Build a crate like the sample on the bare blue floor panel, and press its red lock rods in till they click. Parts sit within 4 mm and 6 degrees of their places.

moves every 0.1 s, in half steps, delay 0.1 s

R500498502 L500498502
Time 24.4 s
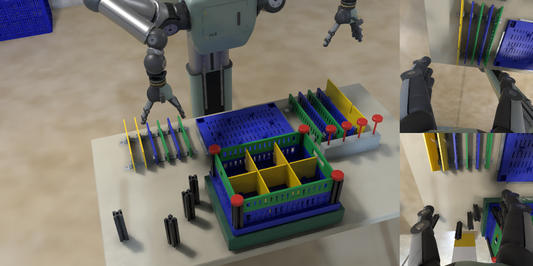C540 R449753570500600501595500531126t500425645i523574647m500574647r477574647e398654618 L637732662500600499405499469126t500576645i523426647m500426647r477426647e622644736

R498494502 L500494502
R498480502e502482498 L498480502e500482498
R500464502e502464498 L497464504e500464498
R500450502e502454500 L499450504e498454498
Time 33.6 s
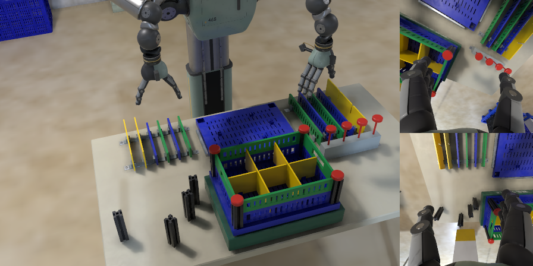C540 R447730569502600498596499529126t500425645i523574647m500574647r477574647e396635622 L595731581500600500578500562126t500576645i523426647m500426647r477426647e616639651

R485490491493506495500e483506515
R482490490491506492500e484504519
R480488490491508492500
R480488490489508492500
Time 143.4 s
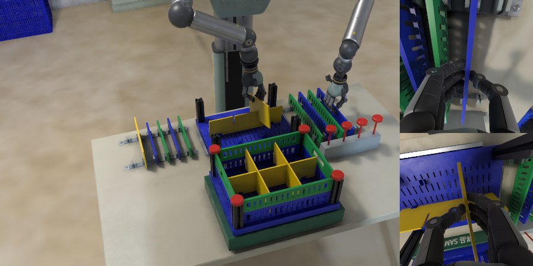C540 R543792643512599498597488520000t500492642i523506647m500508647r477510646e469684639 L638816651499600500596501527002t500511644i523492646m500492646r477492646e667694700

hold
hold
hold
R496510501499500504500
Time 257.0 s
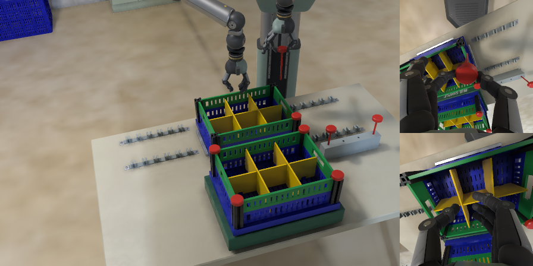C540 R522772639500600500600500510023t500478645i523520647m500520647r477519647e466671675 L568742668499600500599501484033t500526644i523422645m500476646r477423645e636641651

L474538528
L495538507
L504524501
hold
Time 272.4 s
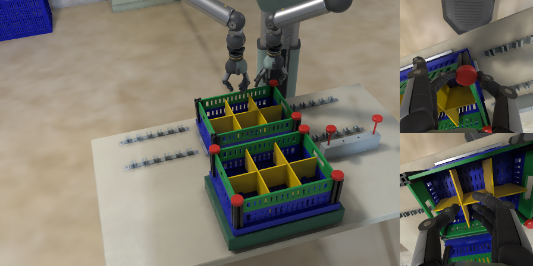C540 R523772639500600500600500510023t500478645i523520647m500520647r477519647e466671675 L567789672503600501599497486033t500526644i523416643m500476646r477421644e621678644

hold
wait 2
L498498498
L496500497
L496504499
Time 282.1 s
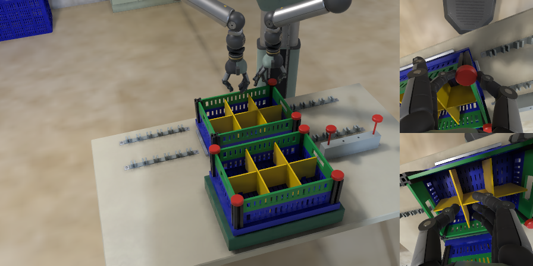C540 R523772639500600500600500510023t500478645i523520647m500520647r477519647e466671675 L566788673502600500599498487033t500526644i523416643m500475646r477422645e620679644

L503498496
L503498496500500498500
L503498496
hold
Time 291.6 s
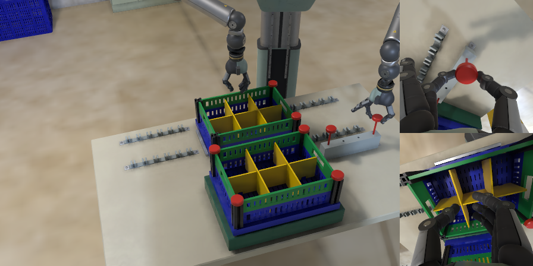C540 R523772639500600500600500510023t500478645i523520647m500520647r477519647e466671675 L666791599500600500571500430033t500526644i523405635m500475645r477404635e694679657

Lt500464482i500507504m500551467r500507505
L500494502t500463481i500504503m500552465
L500474502500500500500t500462480i500505503m500553464r500504503
L500452502i500505503
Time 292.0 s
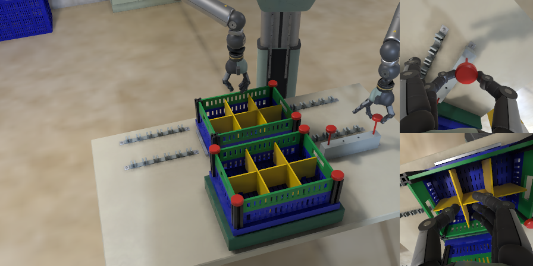C540 R523772638500600501600500510023t500478645i523520647m500520647r477519647e466671675 L666789599500600500571500429033t500526644i523412640m500475645r477411640e694678657

L499436504i500502501r500501501
L499426504i500502501r500499499
L493420503500498500500
L483416503500494500500e495458503
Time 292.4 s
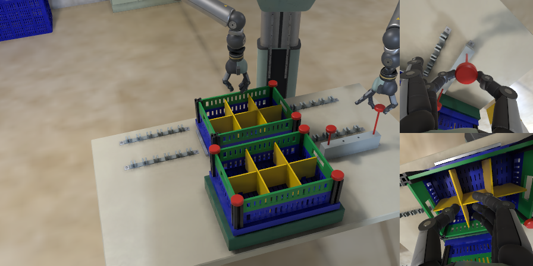C540 R523772639500600500600500510023t500478645i523520647m500520647r477519647e466671675 L665774599500600500571500430033t500526644i523416643m500475645r477414642e697671660

L454414505500484500500i500502501e483458495
L423418507500472498500e467462483
L400432511500464498500e446458473
L386444510500460500500e435460469
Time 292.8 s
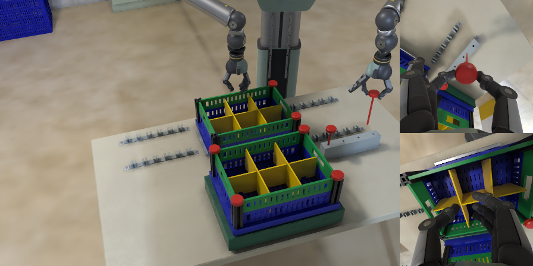C540 R523772639500600500600500510023t500478645i523520647m500520647r477519647e466671675 L651757600500600500583500444033t500525644i523417643m500475645r477415643e692661658

L382450511500458500500t500463481i500502501e427460469
L385454512500458500500e420460470
L392456511500462500500e419456478
L400458509500464502500e424468481
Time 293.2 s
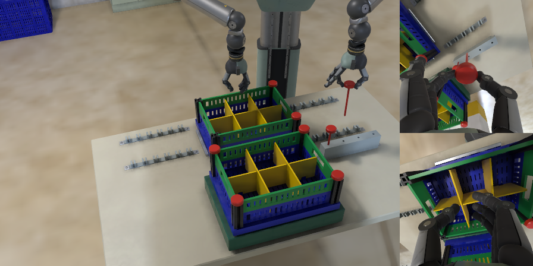C540 R523772638500600500600500510023t500478645i523520647m500520647r477519647e466671675 L628748602500600500595500468033t500526644i523419644m500475645r477416643e680654653

L423466507500470500500e440486484
L448476506500480500500e455488491
L475490505500490502500e474490497
Le490496498
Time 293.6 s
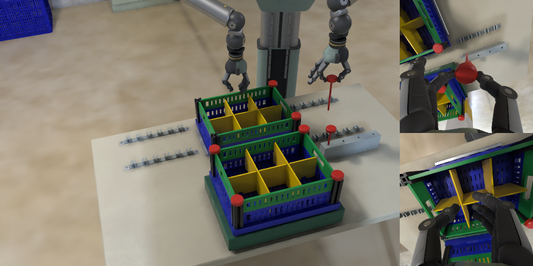C540 R522772639500600500600500510023t500478645i523520647m500520647r477519647e466671675 L612742603500600500599500487033t500526644i523419644m500475645r477416643e666648650

L504498503
hold
hold
hold
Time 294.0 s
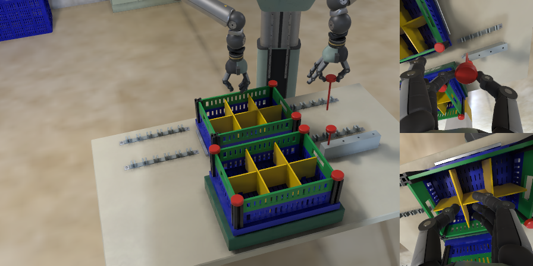C540 R523772639500600500600500510023t500478645i523520647m500520647r477519647e466671675 L612742603499600500599501487033t500526644i523419644m500475645r477416643e666648650

B500498500
B501491500
B503481500
L495498503 B505471501
L489498502500500498500 B506462501
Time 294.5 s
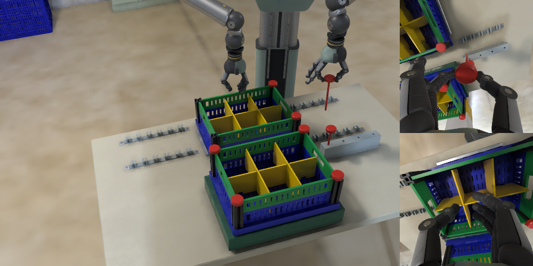C540 R520772638499600500600501510023t500478645i523520647m500520647r477519647e462671675 L610742603499600500599501487033t500526644i523419644m500475645r477416643e663648650

B507454500
B508447500
B509443501
B509440501
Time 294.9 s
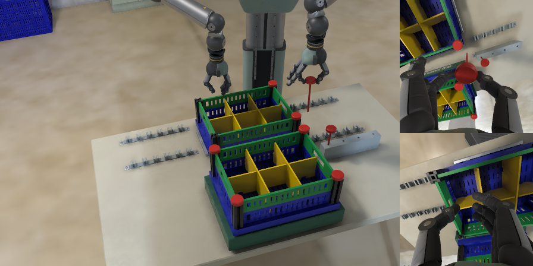C540 R499772637500600501600500510023t500478645i523520647m500520647r477519647e442671674 L589742601499600501599501488033t500526644i523419644m500475645r477416643e643648649

B510437501
B510436501
B510437501
B509440501
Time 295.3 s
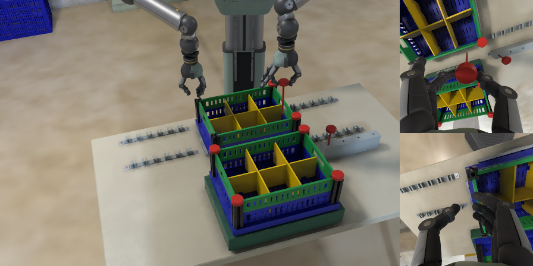C540 R473772634500600500599500510023t500478645i523520647m500520647r477519647e416671671 L562742599500600500599501488033t500526644i523419644m500475645r477416643e616648647

B509443501
B508449500
B506457500
B505466501
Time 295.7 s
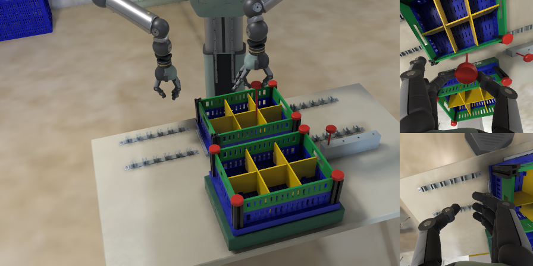C540 R444772632500600500599500510023t500478645i523520647m500520647r477519647e386671668 L534742597500600500599500488033t500526644i523419644m500475645r477415643e586648645

B504474501
B503483500
hold
hold
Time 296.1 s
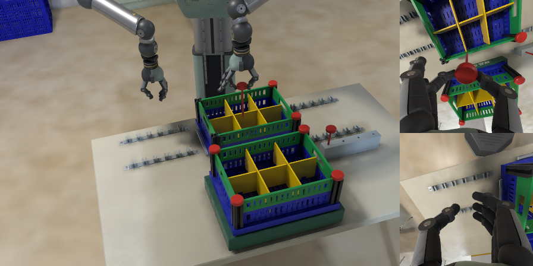C540 R435772631500600500599500510023t500478645i523520647m500520647r477519647e378671667 L525742597500600500599500488033t500526644i523419644m500475645r477415643e579648644

hold
hold
hold
hold
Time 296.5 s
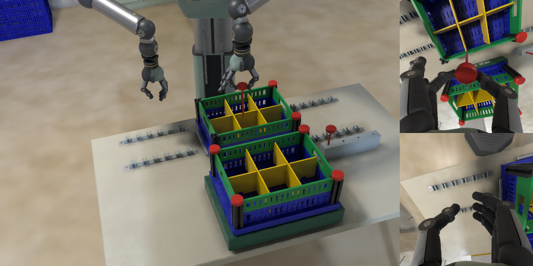C540 R436772631500600500599500511023t500478645i523520647m500520647r477519647e378671667 L526742596499600500599501488033t500526644i523419644m500475645r477415643e579648644

hold
hold
hold
hold
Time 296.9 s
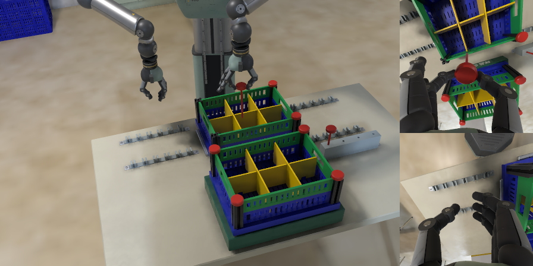C540 R435772631500600501599500510023t500478645i523520647m500520647r477519647e378671668 L524742596500600500599500488033t500526644i523419644m500475645r477415643e578648644

L479500494
L453502482
L422504472
L403506464498500500500
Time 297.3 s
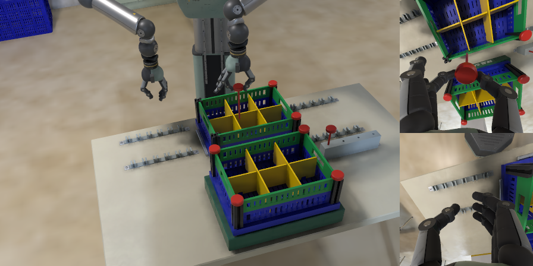C540 R435772631500600500599500510023t500478645i523520647m500520647r477519647e378671667 L518742594500600501599501488033t500526644i523419644m500475645r477416643e568649641

L403510464
L416518469
L447526481498500500500
L477530491
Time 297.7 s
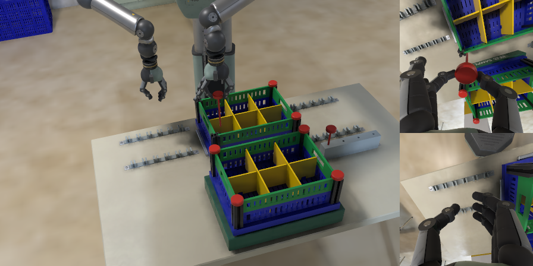C540 R435772631500600501599500510023t500478645i523520647m500520647r477519647e378671667 L499745586500600501599500488033t500526644i523419644m500475645r477415643e551654639

L496520499
hold
hold
hold
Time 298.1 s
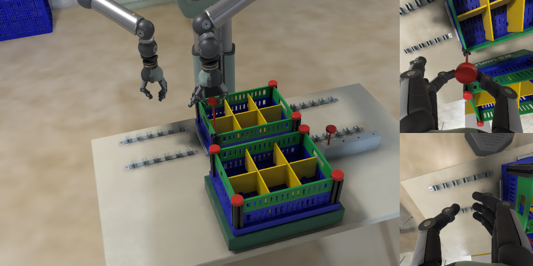C540 R435772631500600500599500510023t500478645i523520647m500520647r477519647e378671667 L496750585500600500599500488033t500526644i523419644m500475645r477415643e546657638

hold
hold
hold
hold
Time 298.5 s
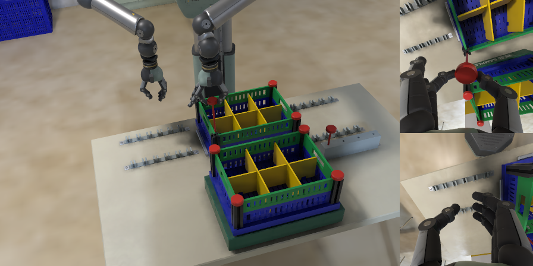C540 R435772631500600500599500510023t500478645i523520647m500520647r477519647e378671668 L496750585500600500599500488033t500526644i523419644m500475645r477415643e546657638

hold
L504500503
L504504503502500502500
L504508501
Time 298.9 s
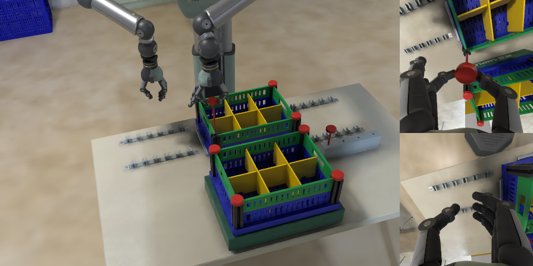C540 R435772631500600500599500510023t500478645i523520647m500520647r477519647e378671667 L496750585500600500599500488033t500526644i523419644m500475645r477415643e546657638

L506508499504500503500
L506506499
L504506501
L502508502
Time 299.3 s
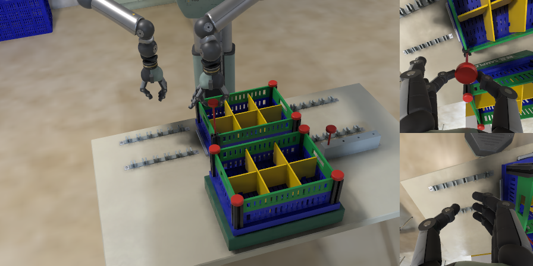C540 R435772631500600500599500510023t500478645i523520647m500520647r477519647e378671667 L497752584498600502599502488033t500526644i523419644m500475645r477415643e546659638

L504508503
L504508503500500502500
L504508503t500463482i500501500m500553463e492506498
L504508503e490504500
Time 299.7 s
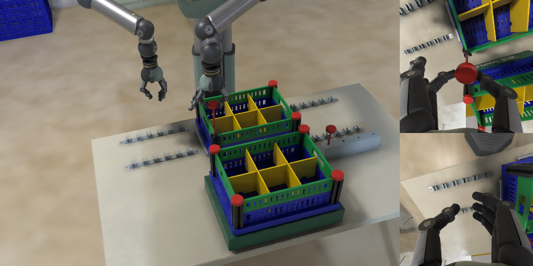C540 R435772631500600500599500510023t500478645i523520647m500520647r477519647e378671667 L497754584498600502599502488033t500526644i523419644m500475645r477415643e546660637

L503508505
L501506504i500502501
hold
hold
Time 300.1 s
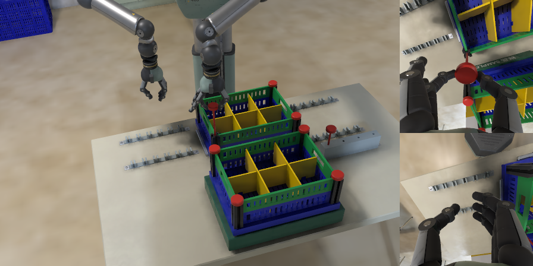C540 R435772631500600500599500510023t500478645i523520647m500520647r477519647e378671668 L496756584498600502599502488033t500526644i523421645m500475645r477415643e546660637

hold
L503522505
L503546505
L504566503
L502576502
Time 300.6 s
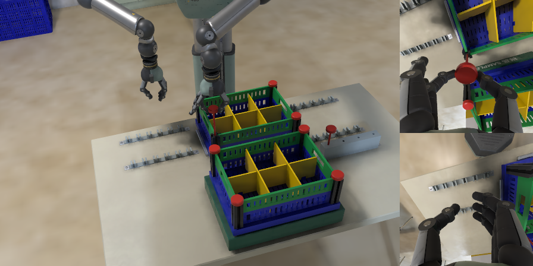C540 R435772631500600500599500510023t500478645i523520647m500520647r477519647e378671668 L496763584498600502599502488033t500526644i523422645m500475645r477415643e546666636

L502580502500500500500
L501578504
L501570504
L501564504
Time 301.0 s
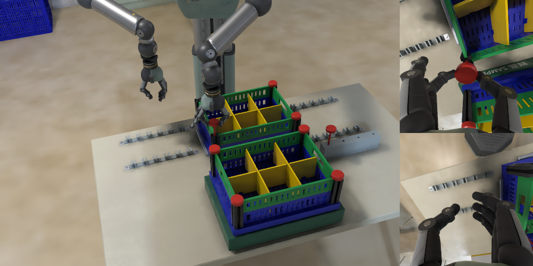C540 R435772631500600500599500510023t500478645i523520647m500520647r477519647e378671668 L496778584498600502599502488033t500526644i523422645m500475645r477415643e543675635

L502546502
L504528503
L504512503
hold
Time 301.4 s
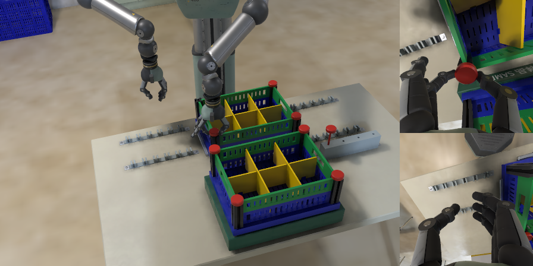C540 R435772631500600500599500510023t500478645i523520647m500520647r477519647e378671668 L496789584498600502599502488033t500526644i523422645m500475645r477415643e541683636

hold
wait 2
L502496502t500471488m500544475r500497498
Lt500490497m500517495r500499499
L501494504t500501500m500500501r500499500
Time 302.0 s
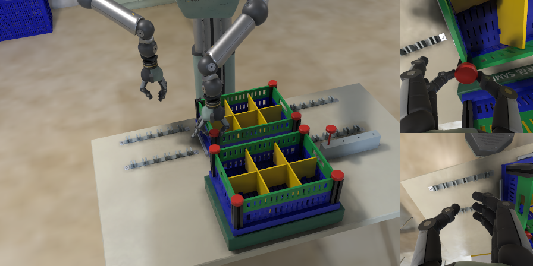C540 R435772631500600500599500510023t500478645i523520647m500520647r477519647e378671668 L496790584498600502599502488033t500526644i523422645m500475645r477416643e541683636

L503494505
L504494503m500500499r500498499
L504492503t500500499m500500499
L504478503t500502500i500497499m500498499r500498499
